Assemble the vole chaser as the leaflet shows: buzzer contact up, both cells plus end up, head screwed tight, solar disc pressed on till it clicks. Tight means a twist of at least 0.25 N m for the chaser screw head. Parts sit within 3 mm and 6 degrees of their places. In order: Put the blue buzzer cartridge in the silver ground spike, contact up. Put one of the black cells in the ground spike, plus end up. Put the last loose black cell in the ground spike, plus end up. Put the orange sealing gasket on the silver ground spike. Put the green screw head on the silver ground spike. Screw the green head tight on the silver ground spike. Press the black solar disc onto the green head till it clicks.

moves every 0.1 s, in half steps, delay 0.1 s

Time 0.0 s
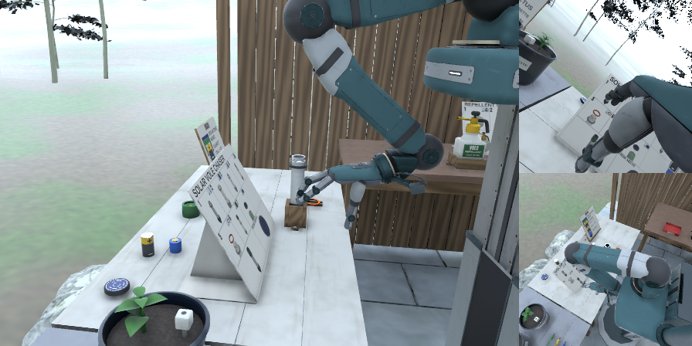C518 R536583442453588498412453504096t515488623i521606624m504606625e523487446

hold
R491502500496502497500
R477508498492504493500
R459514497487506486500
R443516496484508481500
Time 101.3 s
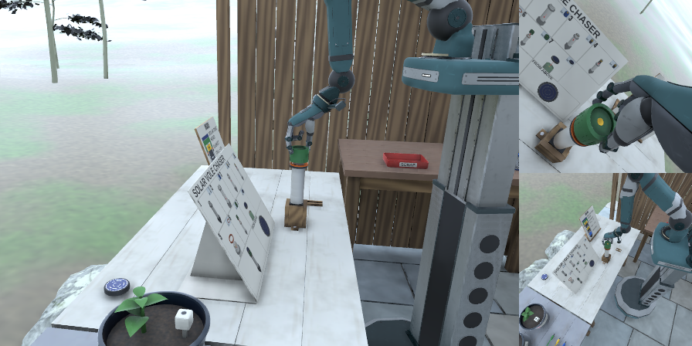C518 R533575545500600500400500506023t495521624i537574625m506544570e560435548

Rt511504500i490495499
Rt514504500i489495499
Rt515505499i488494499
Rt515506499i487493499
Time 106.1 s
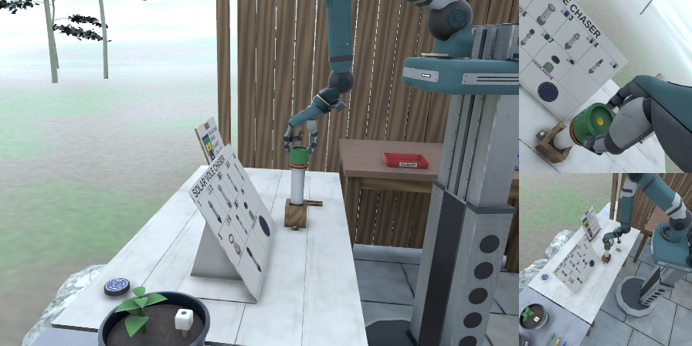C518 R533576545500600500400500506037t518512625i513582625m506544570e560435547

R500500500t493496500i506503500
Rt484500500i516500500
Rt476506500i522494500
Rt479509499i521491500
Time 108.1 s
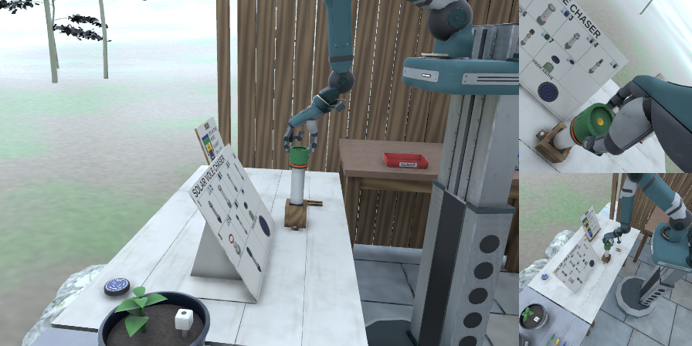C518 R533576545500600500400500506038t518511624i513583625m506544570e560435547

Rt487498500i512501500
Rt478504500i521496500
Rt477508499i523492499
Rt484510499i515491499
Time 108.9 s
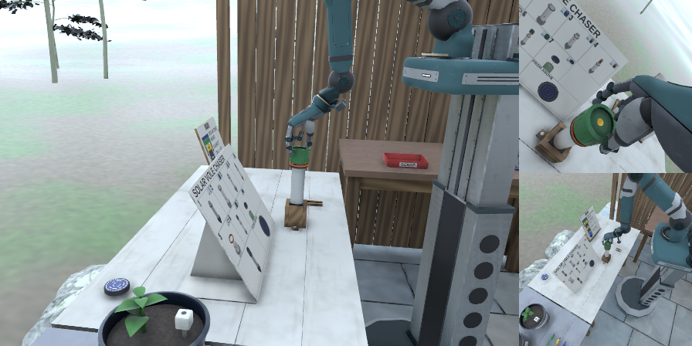C518 R533576545500600500400500506022t493521624i537573625m506544570e560435548

Rt509505501i494494499
Rt511504500i492495499
Rt513503500i490495499
Rt514504499i488495499
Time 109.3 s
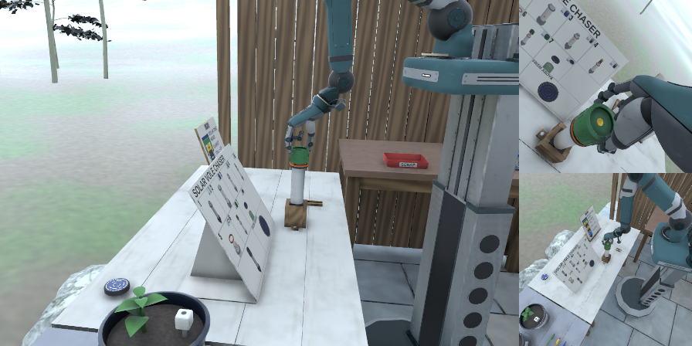C518 R533576545500600500400500506027t499518624i532576625m506544570e560435547

Rt515505499i487494499
Rt515507499i488493499
Rt513508499i490492499
Rt510510499i493491499
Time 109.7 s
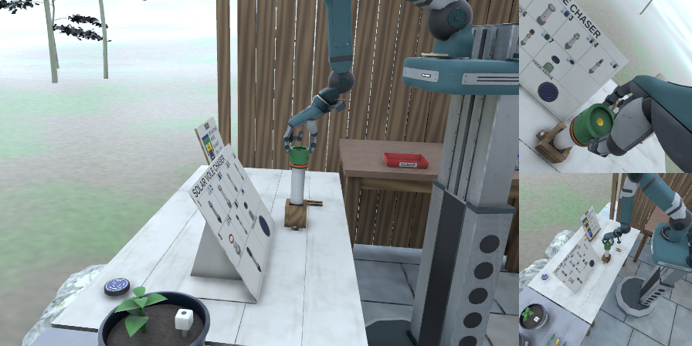C518 R532576545500600500400500506034t514513624i517580625m506544570e560435547

Rt504499500i495502500
Rt502495500i498504500
R501500502t499495500i501504500
Rt491497500i508503500
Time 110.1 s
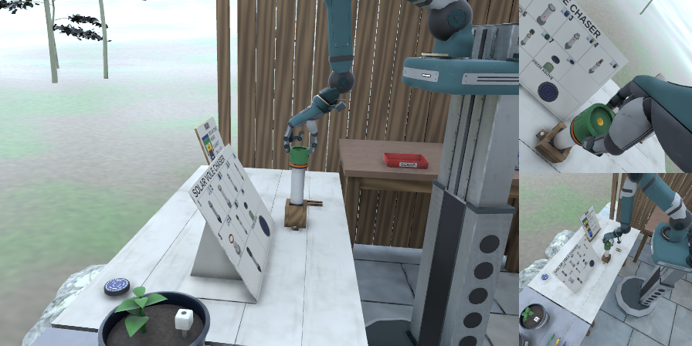C518 R533576545500600500400500506039t518510624i513584625m506544570e560435548

Rt482501500i518499500
Rt476507499i523493500
R500500500t481510499i519491500
Rt491510500i509490500
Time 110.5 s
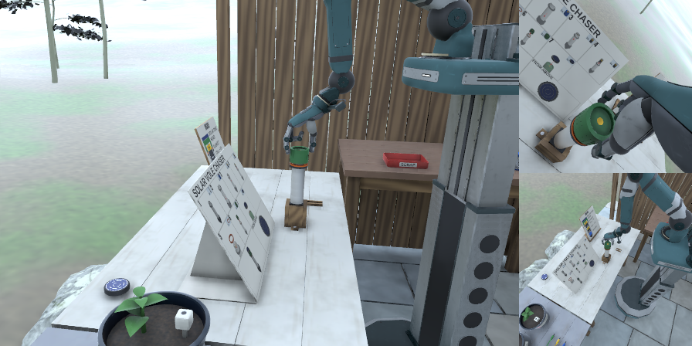C518 R533576545500600500400500506033t495514624i536579625m506544570e560435548

Rt501511501i499490500
Rt506512501i494489499
Rt508508501
Rt508506501i494493499
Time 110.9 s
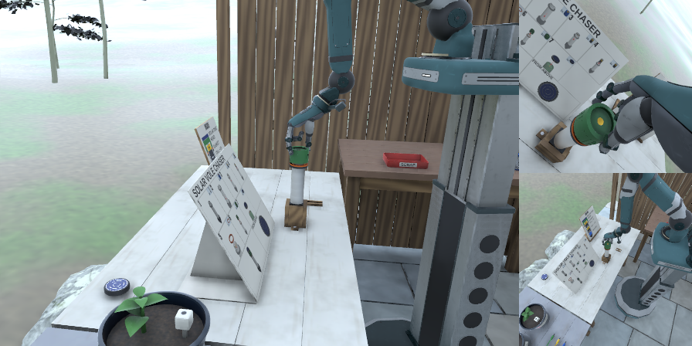C518 R533576545500600500400500506022t493522624i537574625m506544570e560435548

Rt510504501i492494499
Rt511504500i490495499
Rt513504499i489495498
Rt514504499i488494499
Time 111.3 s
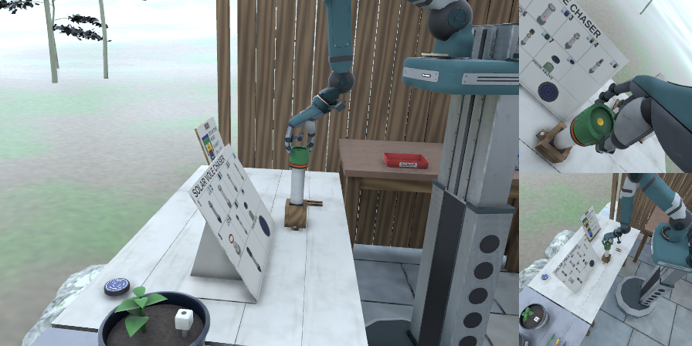C518 R533576545500600500400500506029t501517625i530578626m506544570e560435547

Rt515506499i488493499
Rt514508499i489492499
Rt511509499i491491499
Rt505499499i494500500
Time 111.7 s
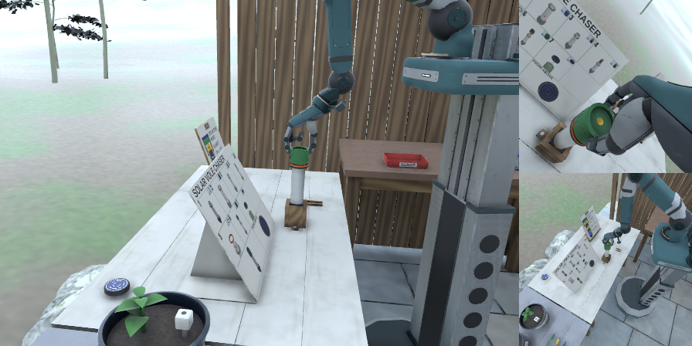C518 R533576545500600500400500506034t516514625i515581625m506544570e560435547

Rt503496499i497503500
Rt501495499i499504500
Rt496496500i505504500
Rt485499500i514501500
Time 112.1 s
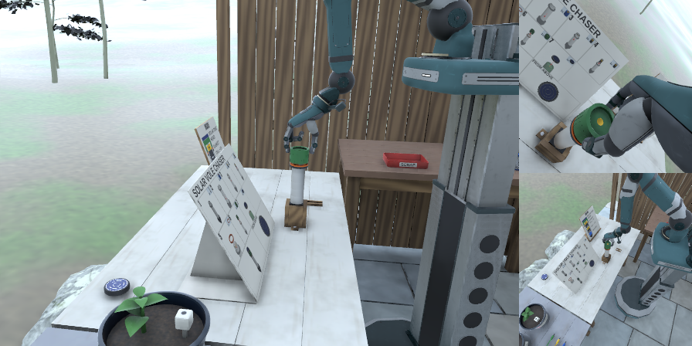C518 R533576545500600500400500506040t518509624i513585625m506544570e560435548

Rt477505500i522495500
Rt477509500i522491500
Rt486510500i513490500
Rt498512500i503490499
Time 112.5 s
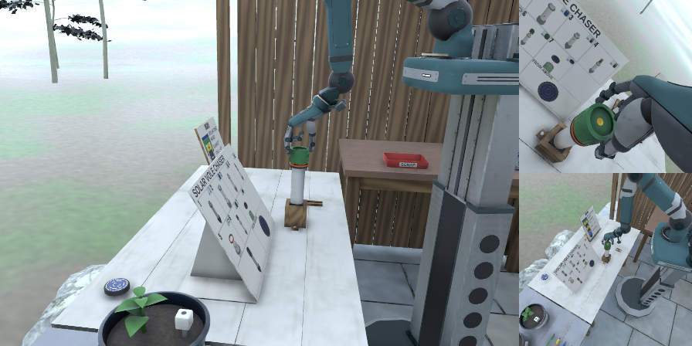C518 R533576545500600500400500506031t492515624i538577626m506544570e560435548

Rt505513501i496489499
Rt506511501i494490499
Rt508506501i494493499
Rt509505500i493494499
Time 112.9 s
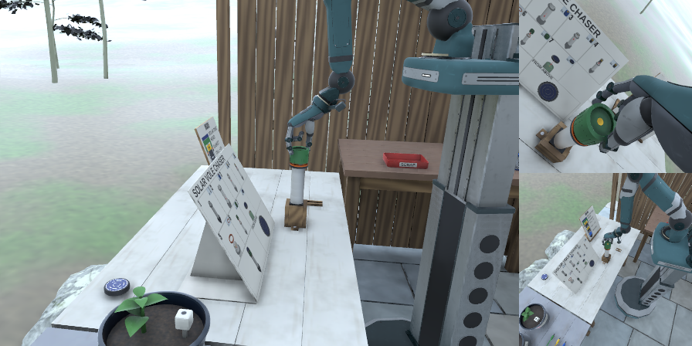C518 R533576545500600500400500506022t494522624i537573625m506544570e560435548

Rt511504500i491495499
Rt513504500i489495499
R500500500t515504500i488495499
Rt515505499i487494499
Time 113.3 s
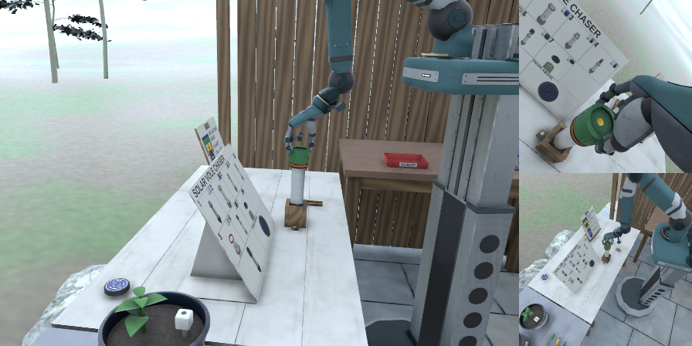C518 R533576545500600500400500506030t503516625i528578626m506544570e560435547

Rt514507499i488493499
Rt512509498i490491499
Rt509510498
Rt505498500i497502500
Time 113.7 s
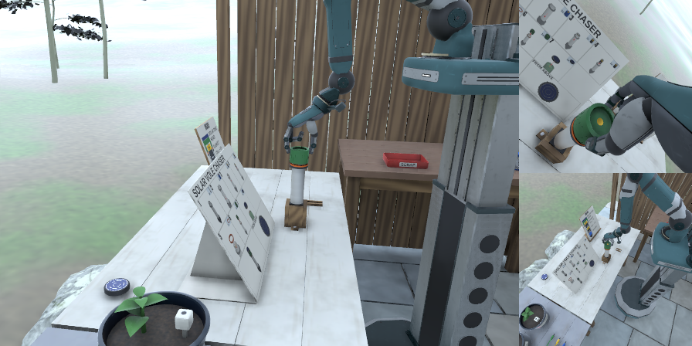C518 R533576545500600500400500506034t517514624i514581625m506544570e560435547

Rt502495500i499505500
Rt498495500i502505500
Rt489497500i510502500
Rt480502500i519497500
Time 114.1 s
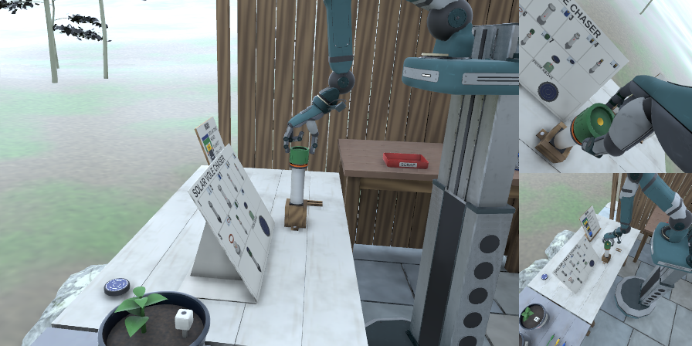C518 R533576545500600500400500506041t515509624i516585625m506544570e560435547

Rt476508499i523492500
Rt482510499i517491500
Rt493511500i507490500
Rt502512501i498489499
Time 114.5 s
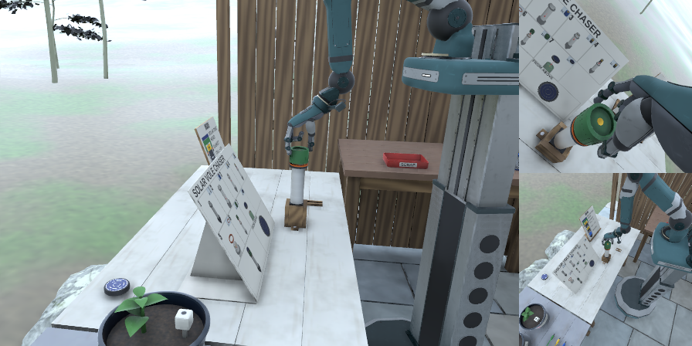C518 R533576545500600500400500506028t491517624i539576625m506544570e560435547

Rt507512501i494489499
Rt508507501i494492499
Rt509505501i494493499
Rt510504500i492494499
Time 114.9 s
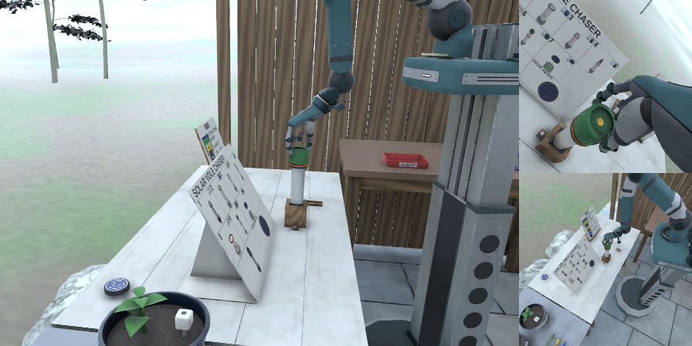C518 R533576545500600500400500506023t495521624i537574625m506544570e560435547

Rt512504500i490495499
Rt514504500i488496499
R501500502t515505499i487495499
Rt515507499i488493499
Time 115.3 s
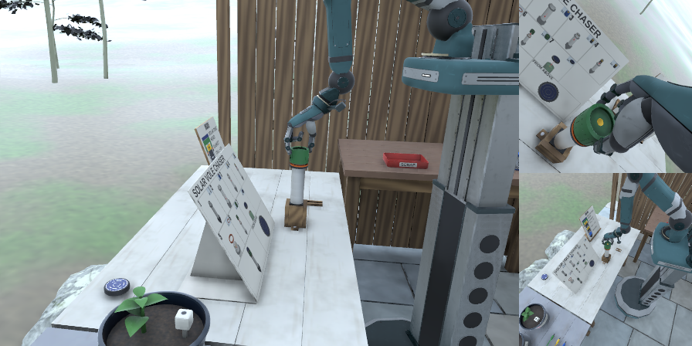C518 R533576545500600500400500506032t505515625i525579626m506544570e560435547

Rt514508499i490492499
Rt511509499i493491499
Rt505499500i495501500
Rt502496499i497504500
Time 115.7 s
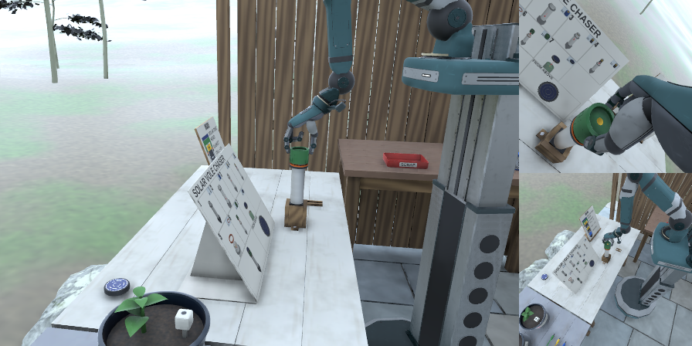C518 R533576545500600500400500506035t518513625i514581625m506544570e560435547

Rt500495500i499504500
Rt493497500i506503500
Rt483500500i516499500
Rt477506500i523494500
